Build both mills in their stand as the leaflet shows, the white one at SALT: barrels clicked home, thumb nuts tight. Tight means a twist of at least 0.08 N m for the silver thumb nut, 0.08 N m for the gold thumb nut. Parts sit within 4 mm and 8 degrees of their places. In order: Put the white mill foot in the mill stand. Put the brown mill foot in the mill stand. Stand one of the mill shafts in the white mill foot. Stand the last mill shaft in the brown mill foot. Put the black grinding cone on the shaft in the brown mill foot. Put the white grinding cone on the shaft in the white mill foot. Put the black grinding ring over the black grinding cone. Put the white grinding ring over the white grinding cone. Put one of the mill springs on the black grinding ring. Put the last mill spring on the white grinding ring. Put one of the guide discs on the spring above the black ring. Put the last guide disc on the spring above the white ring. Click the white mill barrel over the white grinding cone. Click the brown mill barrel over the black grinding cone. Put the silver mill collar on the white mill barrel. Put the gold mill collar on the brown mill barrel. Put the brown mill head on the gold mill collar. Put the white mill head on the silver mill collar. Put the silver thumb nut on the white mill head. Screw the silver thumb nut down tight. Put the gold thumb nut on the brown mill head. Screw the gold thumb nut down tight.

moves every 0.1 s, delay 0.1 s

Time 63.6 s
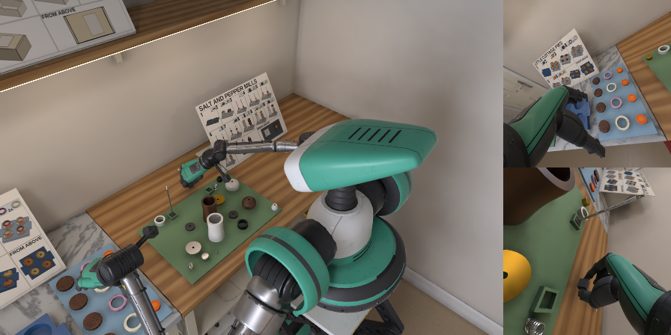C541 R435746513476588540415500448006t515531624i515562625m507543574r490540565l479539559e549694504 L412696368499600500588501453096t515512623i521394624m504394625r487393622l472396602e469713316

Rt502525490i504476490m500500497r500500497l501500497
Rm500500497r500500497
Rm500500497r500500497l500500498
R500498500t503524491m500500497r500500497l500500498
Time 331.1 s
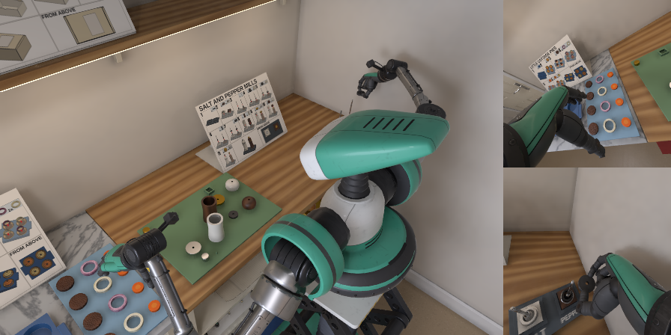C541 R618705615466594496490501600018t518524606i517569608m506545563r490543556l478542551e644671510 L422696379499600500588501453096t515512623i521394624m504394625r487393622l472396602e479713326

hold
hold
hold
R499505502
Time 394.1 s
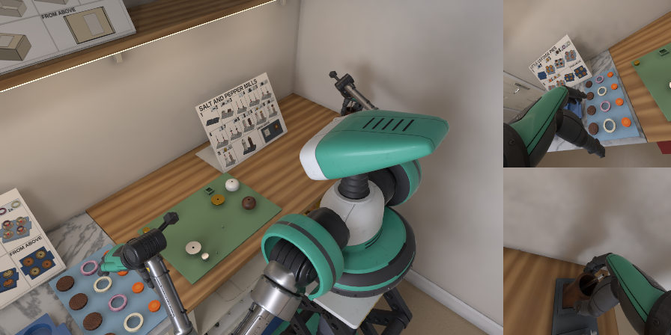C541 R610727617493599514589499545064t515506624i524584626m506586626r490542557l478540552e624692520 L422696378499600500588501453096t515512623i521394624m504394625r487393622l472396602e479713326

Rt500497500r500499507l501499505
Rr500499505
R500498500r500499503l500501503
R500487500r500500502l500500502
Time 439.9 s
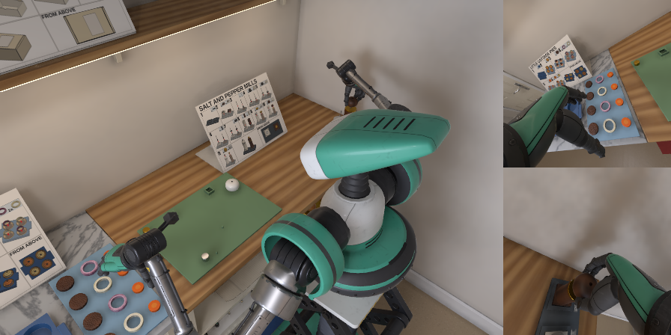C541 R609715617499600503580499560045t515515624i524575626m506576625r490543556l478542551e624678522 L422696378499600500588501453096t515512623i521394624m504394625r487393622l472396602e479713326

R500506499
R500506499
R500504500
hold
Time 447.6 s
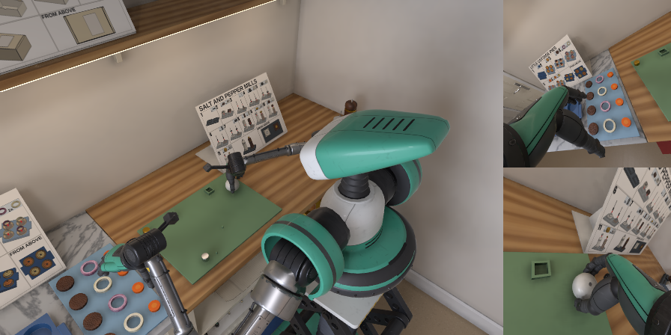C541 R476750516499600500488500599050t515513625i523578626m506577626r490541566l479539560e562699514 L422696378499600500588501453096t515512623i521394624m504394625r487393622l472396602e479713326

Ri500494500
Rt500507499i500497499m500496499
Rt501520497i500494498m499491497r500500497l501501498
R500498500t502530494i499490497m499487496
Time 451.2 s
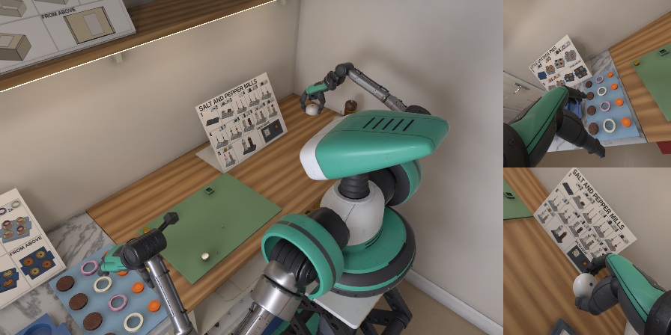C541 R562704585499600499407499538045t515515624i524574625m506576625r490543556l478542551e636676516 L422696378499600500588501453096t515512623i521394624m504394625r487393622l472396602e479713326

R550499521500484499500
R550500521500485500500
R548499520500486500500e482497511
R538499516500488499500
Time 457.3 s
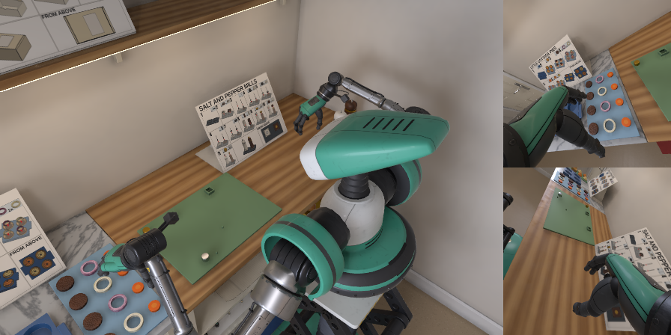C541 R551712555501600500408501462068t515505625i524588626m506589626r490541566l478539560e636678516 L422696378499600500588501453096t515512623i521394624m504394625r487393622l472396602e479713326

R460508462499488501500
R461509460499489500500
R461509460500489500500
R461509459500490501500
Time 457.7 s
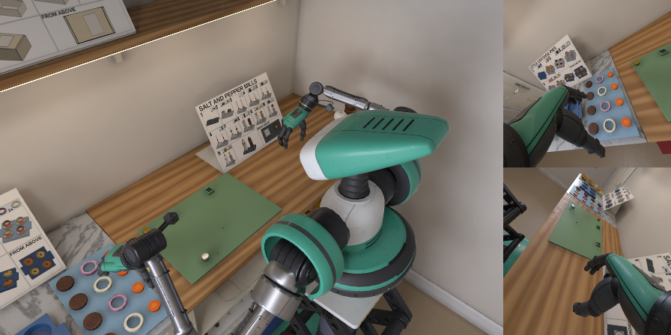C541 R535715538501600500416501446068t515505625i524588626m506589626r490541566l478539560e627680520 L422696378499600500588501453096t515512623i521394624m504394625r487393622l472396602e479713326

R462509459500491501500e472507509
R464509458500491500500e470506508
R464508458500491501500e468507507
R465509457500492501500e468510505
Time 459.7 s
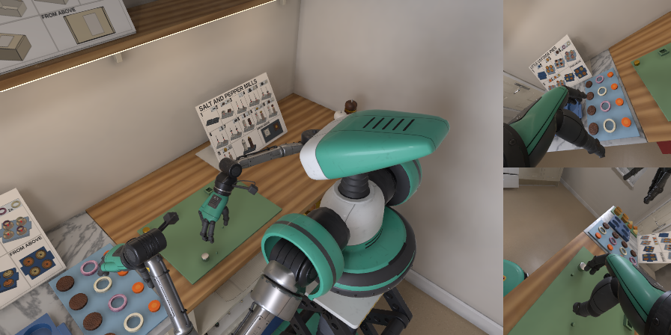C541 R466737443501600500443500418068t515505625i524588626m506589626r490541566l478539560e549695506 L422696378499600500588501453096t515512623i521394624m504394625r487393622l472396602e479713326

R482506470
R489504482
hold
R499500500
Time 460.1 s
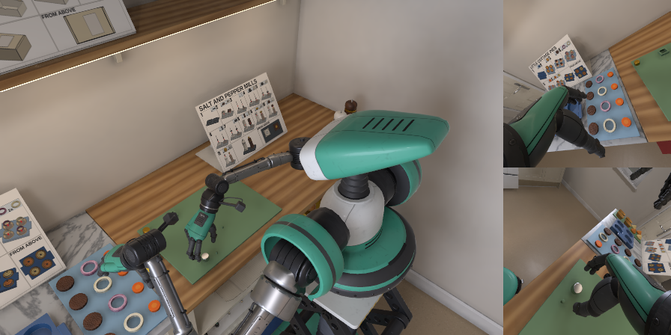C541 R458740429501600500445500417068t515505625i524588626m506589626r490541566l478539560e540695495 L422696378499600500588501453096t515512623i521394624m504394625r487393622l472396602e479713326

R500500501
hold
hold
Rt500505500i500495500m500494500
Rt500510500i500490500m500489500
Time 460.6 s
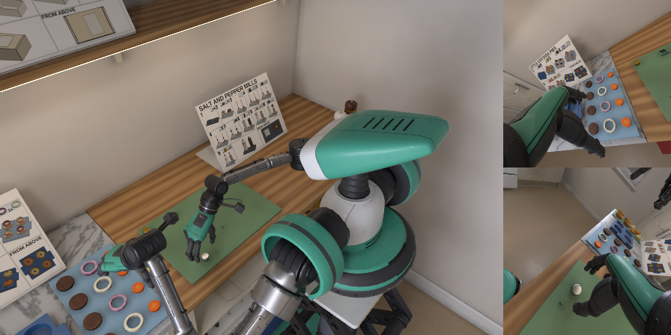C541 R458740429500600500445500417068t515505625i524588626m506589626r490541566l478539560e540695495 L422696378499600500588501453096t515512623i521394624m504394625r487393622l472396602e479713326

Rt500511500i500489500m500488500
Rt500511500i500490500m500495500
Rt500503500i500495500m500495500
Rt500503500i500497500
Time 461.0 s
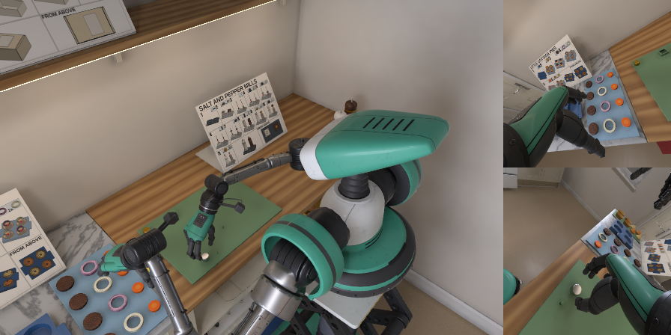C541 R458740429500600500445500417045t515516625i524576626m506577626r490541566l478539560e540695495 L422696378499600500588501453096t515512623i521394624m504394625r487393622l472396602e479713326

Rt500501500i500498500m500498500
Rt500509499i500495499m500496499r500500498l501501499
R501504500t500501500i500499500m500499500r500499500l501500500
R501513501500499500500t499500500i500501500
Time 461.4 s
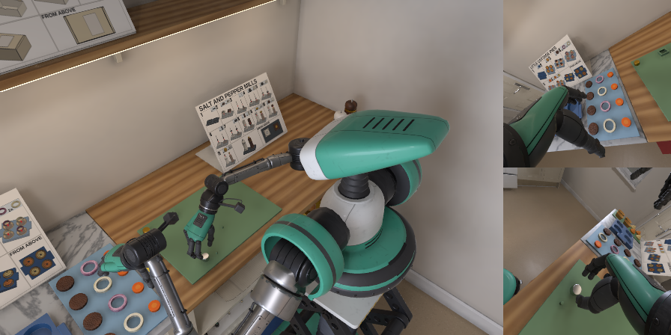C541 R458740429500600500445500417037t515520625i524572625m506574625r490541566l479539559e540695495 L422696378499600500588501453096t515512623i521394624m504394625r487393622l472396602e479713326

R501518501t500497500r500500501
R501519501t500499500
R501516500
R501513500
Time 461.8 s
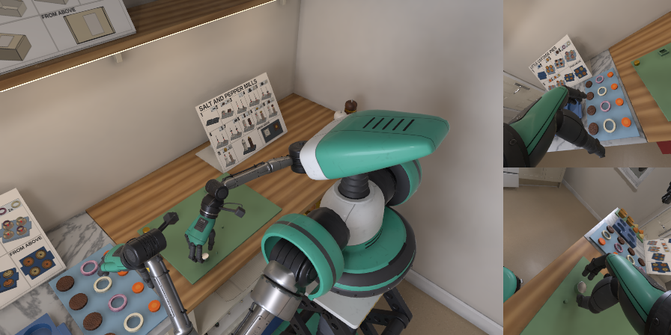C541 R458746430500600500445500416038t515520624i524573625m506573626r490540566l479539560e540698495 L422696378499600500588501453096t515512623i521394624m504394625r487393622l472396602e479713326

R501508500
hold
hold
R500500500
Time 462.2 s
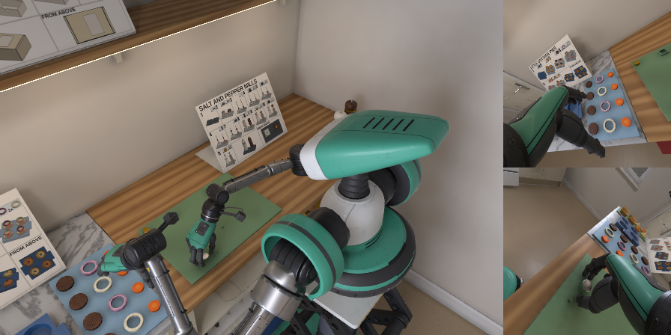C541 R458750430500600500445500416038t515520624i524573625m506573626r490540566l479539560e541700494 L422696378499600500588501453096t515512623i521394624m504394625r487393622l472396602e479713326

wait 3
Rt500505500i500495500m500495500
hold
Rt500505500i500495500m500494500
Rt500504500i500495500m500494500
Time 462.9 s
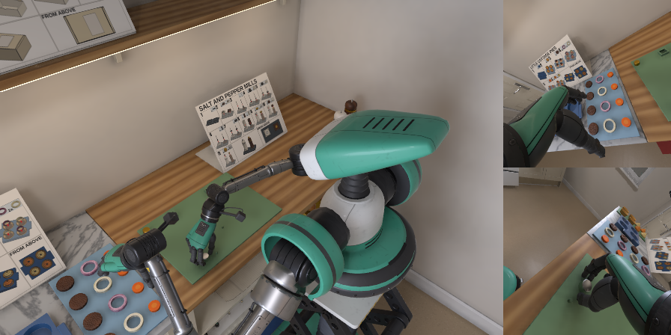C541 R458750430500600500445500416029t515524624i524569625m506569626r490540566l479539560e541700494 L422696378499600500588501453096t515512623i521394624m504394625r487393622l472396602e479713326

Rt500504500i500495500m500494500
Rt500504500i500495500m500494500
Rt500505500i500495500m500494500
Rt500499500i500495500m500500499
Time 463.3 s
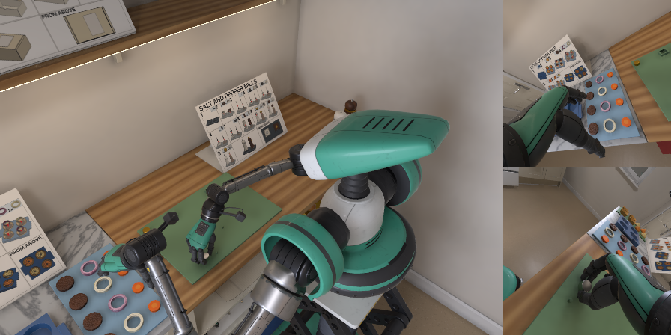C541 R458750430500600500445500416020t515528625i524563626m506563626r490540566l479539560e541700494 L422696378499600500588501453096t515512623i521394624m504394625r487393622l472396602e479713326

Ri500494500
Ri500494500
R500498500t500507498i500499499m500496499r500500499
R500495500t501513498i499499499m500494499r500500497l500501498
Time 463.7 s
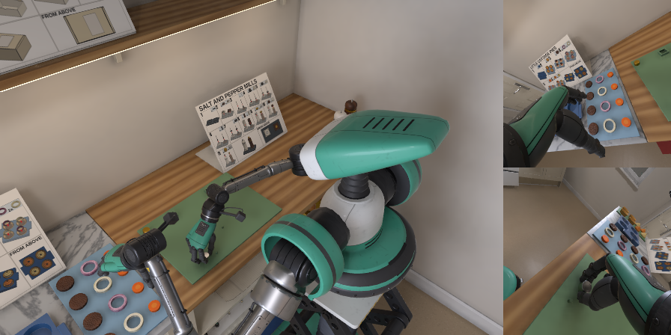C541 R458750430500600500445500416019t515526625i524557626m506563625r490540566l479539560e541700494 L422696378499600500588501453096t515512623i521394624m504394625r487393622l472396602e479713326

R500491500t501509498i499501499m500496499l500500497
R500486500i499498499m500495498r500500497
R500482500t500507498i499496499m500494498r500500497l501500498
R500478500t499508498r500500497l501501498e498487504
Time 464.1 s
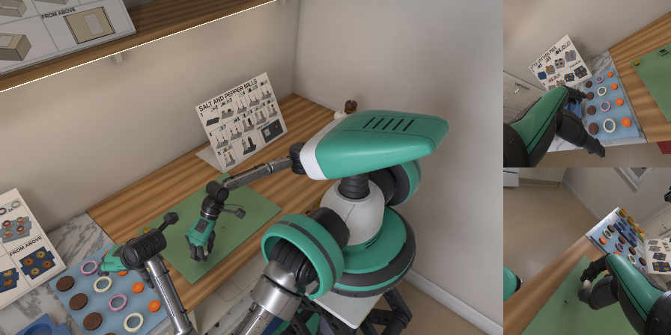C541 R458746430500600500445500416016t516529624i523559625m506562626r490540563l479539557e541699495 L422696378499600500588501453096t515512623i521394624m504394625r487393622l472396602e479713326

R500482500r500500497l501501498
R500490500t500509498r500500497l500500498
Rm500494498l500500498
Rr500501497l500500498
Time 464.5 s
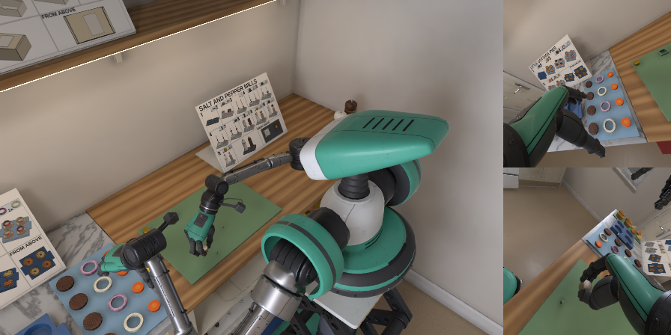C541 R458740430500600500445500416016t515529624i523558626m506562626r490540560l479540554e540695496 L422696378499600500588501453096t515512623i521394624m504394625r487393622l472396602e479713326

Rm500493497l500501498
R504499506500501500500t500510498
R510496516500503500500r500501499l500501499
R517493528500506500500l500501499
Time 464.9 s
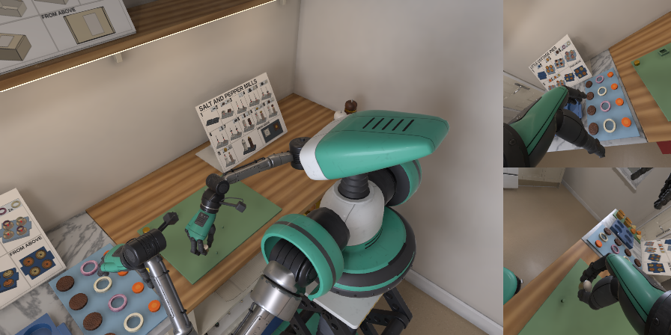C541 R459740431500600500445500417016t515529625i523558625m506562626r490541557l478541552e540695496 L422696378499600500588501453096t515512623i521394624m504394625r487393622l472396602e479713326

R524490539500509500500t500511497i500496498r500501499
R528489546500510500500t500512497m499492497r499501499
R529489548500511500500r499501499e541493534
R530489548500511499500i499497499e543491530
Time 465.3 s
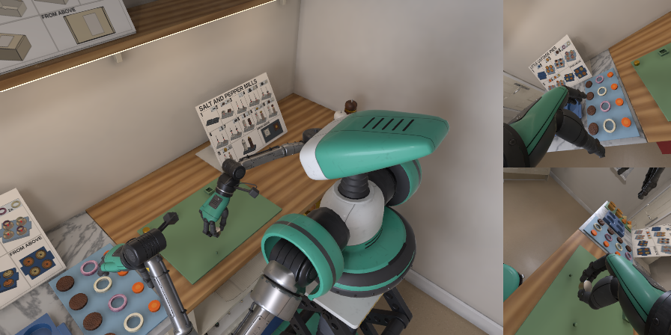C541 R469736448499600500434499425015t515529625i524558625m506562626r490542556l478541551e553694509 L422696378499600500588501453096t515512623i521394624m504394625r487393622l472396602e479713326

R530489548500510499500r500501500e544492526
R530489548500510499500e545493522
R529489549500511499500e545493518
R529488549500511499500e546492515
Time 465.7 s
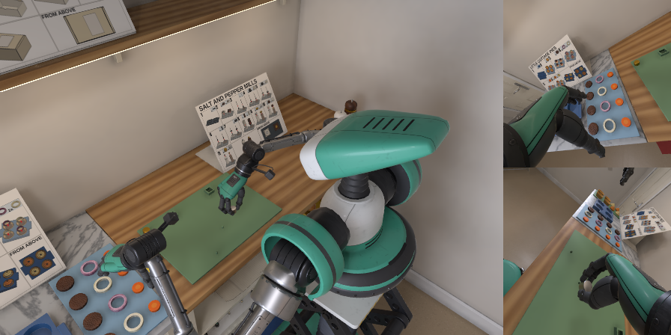C541 R482731468499600500423499436015t516530625i524558625m506562626r490543556l478541551e572691521 L422696378499600500588501453096t515512623i521394624m504394625r487393622l472396602e479713326

R530488548500510499500e546492511
R531489547500510499500e546492508
R531488547500510499500e544492504
R532489547500511499500e544491501
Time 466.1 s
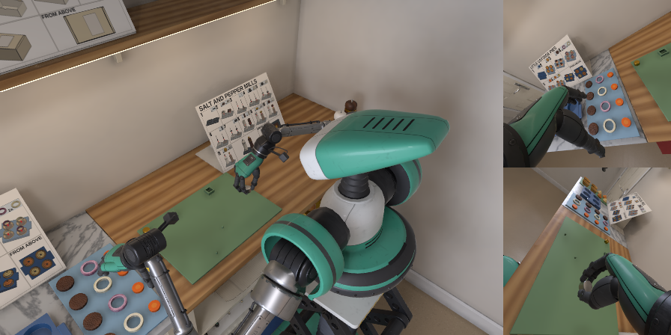C541 R494727488499600500414499448015t516530625i524558625m506562626r490543556l478541551e591688526 L422696378499600500588501453096t515512623i521394624m504394625r487393622l472396602e479713326

R532489547500511499500
R533490546500510499500
R534490545500510499500
R535489544500511500500
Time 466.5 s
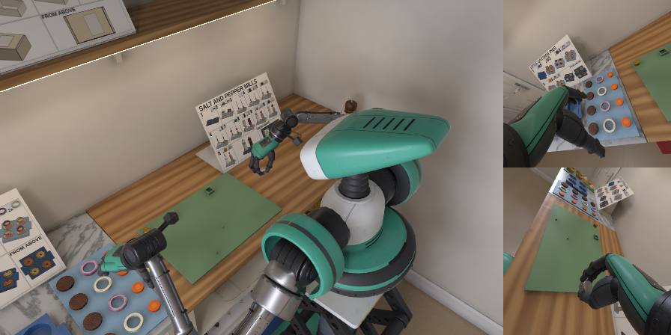C541 R508722508500600500407500462015t516530625i524558625m506562626r490543556l478541551e610684525 L422696378499600500588501453096t515512623i521394624m504394625r487393622l472396602e479713326

R536489544501511500500
R536490543501510499500t499511497m500491496
R537490542500510499500
R538490542500511499500
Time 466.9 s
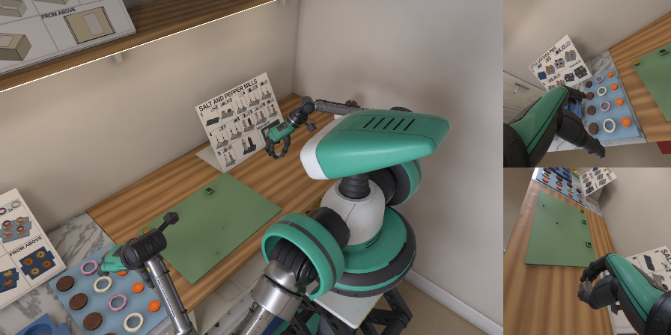C541 R523718526500600500403500477015t515530625i524558625m506562625r490543556l478541551e626681521 L422696378499600500588501453096t515512623i521394624m504394625r487393622l472396602e479713326

R539490542500511500500
R539491540500511500500
R540491540500511499500
R540490539500510499500
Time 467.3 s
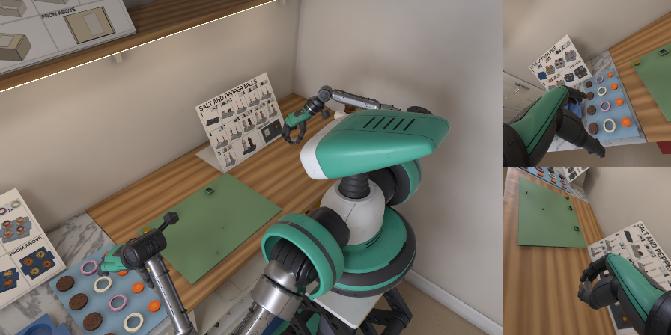C541 R539714543500600500400500493015t515530625i524558625m506562625r490543556l478541551e638677515 L422696378499600500588501453096t515512623i521394624m504394625r487393622l472396602e479713326

R541490538500510500500
R542491538500511500500
R542491538500511499500
R542491538500510499500
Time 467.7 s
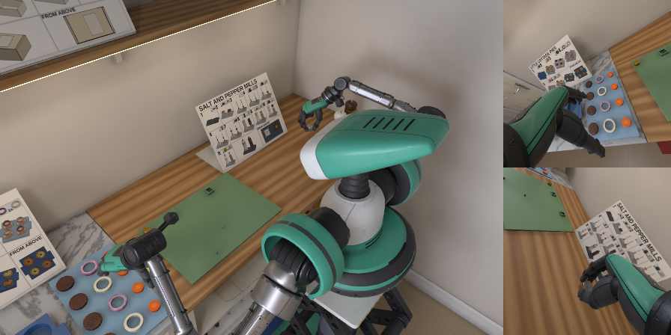C541 R556710560500600500400500509015t515530625i524558625m506562625r490543556l478541551e645673509 L422696378499600500588501453096t515512623i521394624m504394625r487393622l472396602e479713326

R542492538501510499500e506500496
R542492538500511500500e503502498
R541491538500511500500t498511497i500498500
R541491537500511499500
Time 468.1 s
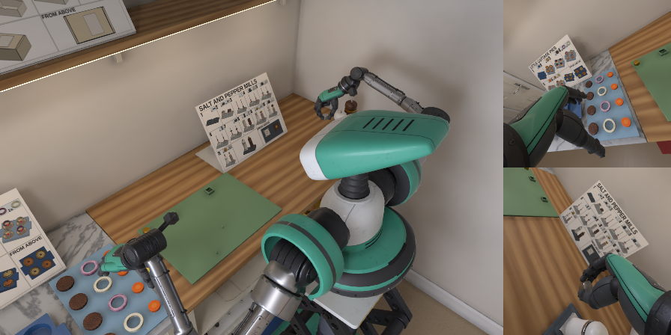C541 R574706576500600499403500524015t515530625i524558625m506562625r490543556l478541551e647673507 L422696378499600500588501453096t515512623i521394624m504394625r487393622l472396602e479713326

R541491536501510499500
R536492532501509499500
R527494525500507500500
R516497515500504500500
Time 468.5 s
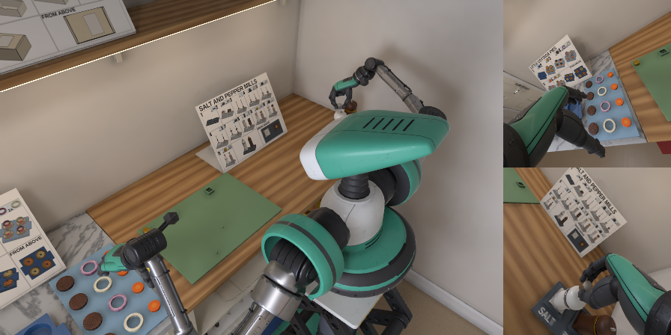C541 R590703590500600499407500537015t515530625i524558625m506562625r490543556l478541551e645673509 L422696378499600500588501453096t515512623i521394624m504394625r487393622l472396602e479713326

R506498506501502499500
hold
hold
hold
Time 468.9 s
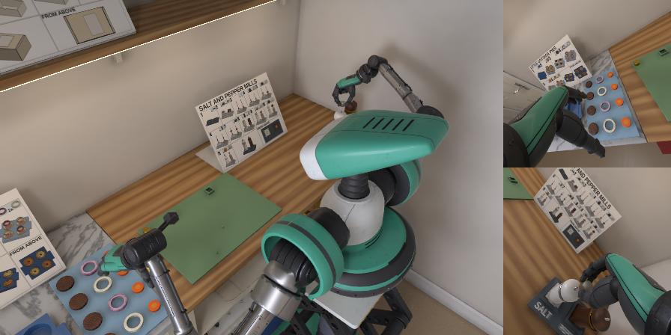C541 R593702593500600500408500540015t515530625i524558625m506562625r490543556l478541551e643674511 L422696378499600500588501453096t515512623i521394624m504394625r487393622l472396602e479713326

hold
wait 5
R501500500
Re500498500
Re499498500
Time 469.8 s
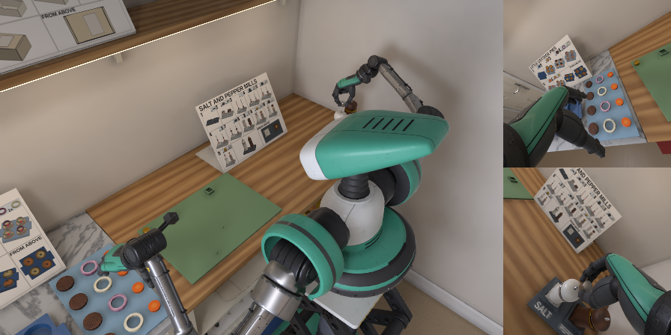C541 R593702593500600500408500540015t515530625i524558625m506562625r490543556l478541551e643674510 L422696378499600500588501453096t515512623i521394624m504394625r487393622l472396602e479713326

Re500499500
Re499499501
Re500499500
Re500499500
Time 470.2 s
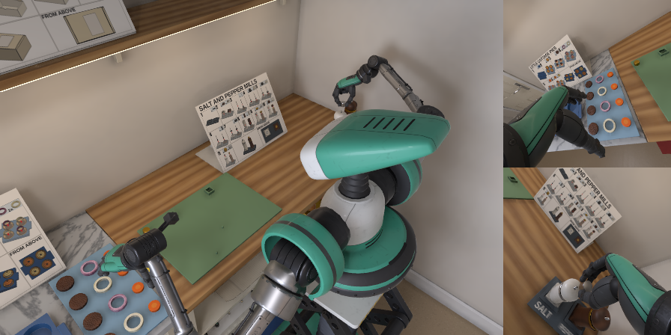C541 R593703593501600500408501540015t515530625i524558625m506562625r490543556l478541551e643673510 L422696378499600500588501453096t515512623i521394624m504394625r487393622l472396602e479713326

Re500499500
Re499500500
Re499500500
R500499500e499500500
Re500499500
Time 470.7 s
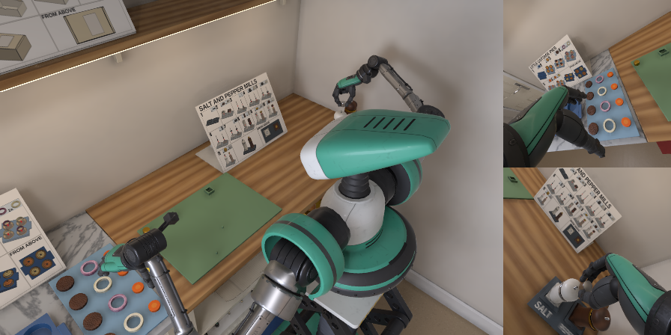C541 R593703593501600500408500540015t515530625i524558625m506562625r490543556l478541551e643673510 L422696378499600500588501453096t515512623i521394624m504394625r487393622l472396602e479713326

Re500499500
Re500500500
Re499500500
Re499500500
R500499500t500511497e499500500
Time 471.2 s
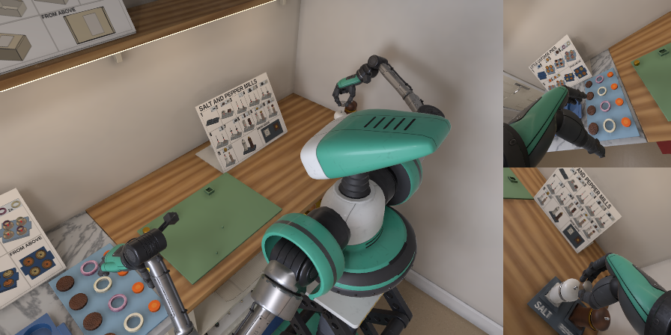C541 R593702593500600500408500540015t515530625i524558625m506562625r490543556l478541551e643673510 L422696378499600500588501453096t515512623i521394624m504394625r487393622l472396602e479713326

Re499500500
Re500500500
Re500500500
Re500500500
Re500500500
Re500499500
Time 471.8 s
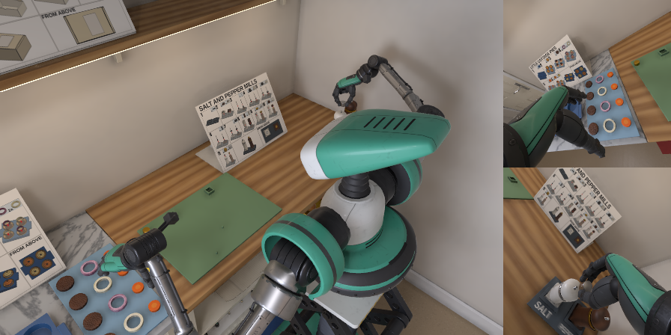C541 R593702593500600500408500540015t515530625i524558625m506562625r490543556l478541551e643673510 L422696378499600500588501453096t515512623i521394624m504394625r487393622l472396602e479713326

Re500500500
Re500500500
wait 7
R499503499
R498506497
R498508496500500501500
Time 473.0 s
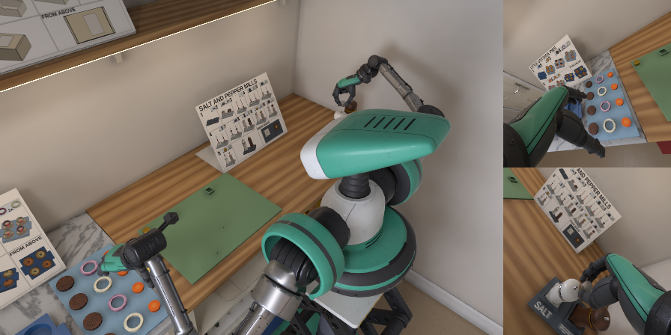C541 R593703593500600500408500540015t515530625i524558625m506562625r490543556l478541551e644673510 L422696378499600500588501453096t515512623i521394624m504394625r487393622l472396602e479712326

R499508497
R500506498
R500505499
R500505500
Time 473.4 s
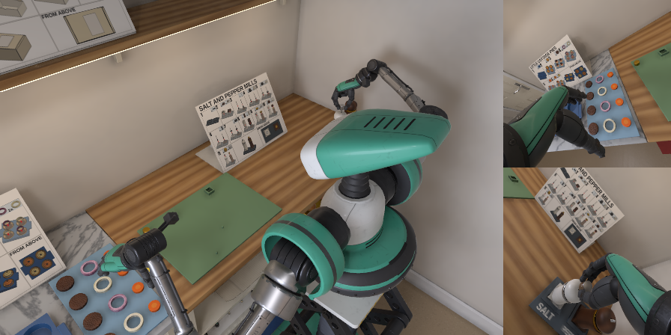C541 R592706592500600500408500540015t515530625i524558625m506562625r490543556l478541551e645672509 L422696378499600500588501453096t515512623i521394624m504394625r487393622l472396602e479712326

R500505500
R500505500
R500504500
R500502500
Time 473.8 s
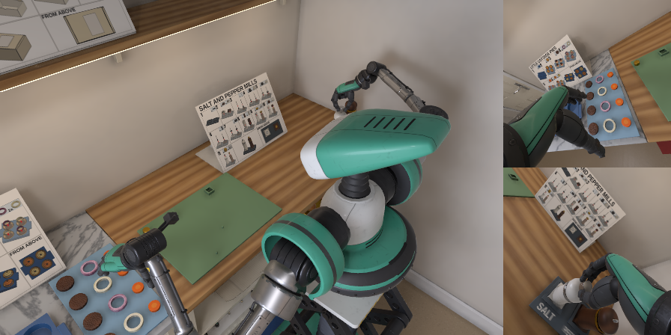C541 R592708592500600500408500540015t515530625i524558625m506562625r490543556l478541551e646672508 L422696378499600500588501453096t515512623i521394624m504394625r487393622l472396602e479712326

R500501500
hold
hold
hold
